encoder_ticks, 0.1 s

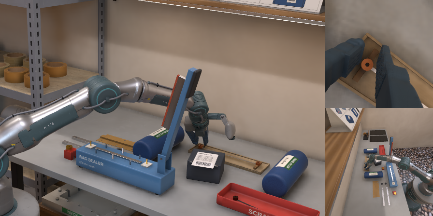R joints 45 61 47 31 48 111, 704 -533 41, 58 -3 -81, 10 -99 11, 22. Torso joints 19. Base. Camera -1129 -912 854, 90 27 -34, 31 -95 4
2558,2744,2584,2406,2594,3310,22,19,0,0,2048

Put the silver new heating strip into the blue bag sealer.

2556,2745,2599,2410,2577,3307,22,19,0,0,2048
